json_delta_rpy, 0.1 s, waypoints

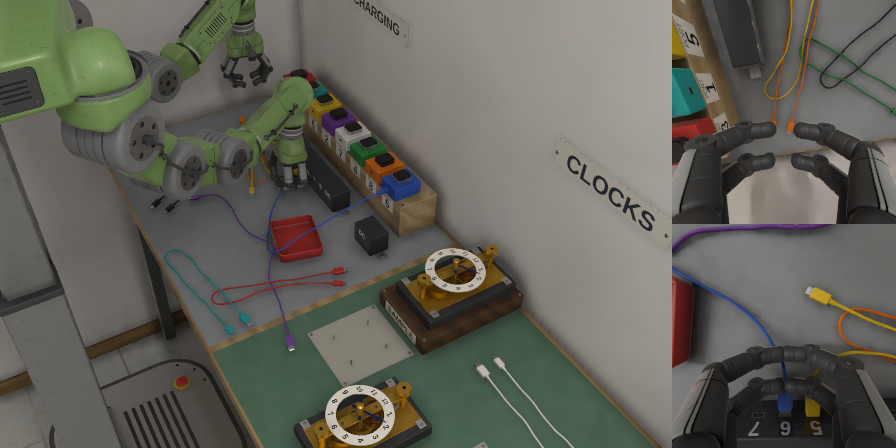R 501 124 822, -12 0 -99, 0 100 0, 0, tips 18 -4 131, 18 5 131, -18 7 129, -18 -7 129. L 539 406 950, 0 0 -100, -98 20 0, 16, tips 18 16 131, 18 -16 131, -18 -16 130, -18 16 131. Base. Camera -67 -1144 1966, 36 64 -68, 87 -49 -1

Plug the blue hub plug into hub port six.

{"right": {"position": {"x": 3.3, "y": -0.4, "z": -0.9}, "rotation": {"roll": 0.1, "pitch": -0.2, "yaw": 0.0}, "thumb": {"thumb_x": 0.0, "thumb_y": 23.4, "thumb_z": -21.5}, "index": {"index_x": 0.0, "index_y": -35.0, "index_z": -35.5}, "middle": {"middle_x": 0.0, "middle_y": -31.5, "middle_z": -29.4}, "ring": {"ring_x": 0.0, "ring_y": 31.5, "ring_z": -29.5}}, "left": {"position": {"x": 0.6, "y": -0.3, "z": 0.1}, "rotation": {"roll": 0.0, "pitch": -0.4, "yaw": 0.0}, "grip": 0.12, "thumb": {"thumb_x": 0.0, "thumb_y": 0.0, "thumb_z": 0.5}, "index": {"index_x": 0.0, "index_y": -0.1, "index_z": -0.1}, "middle": {"middle_x": 0.0, "middle_y": 0.1, "middle_z": -0.1}, "ring": {"ring_x": 0.0, "ring_y": 0.4, "ring_z": -0.6}}, "base": {"forward": 0.1, "left": 0.0, "turn_left": 0.0}}
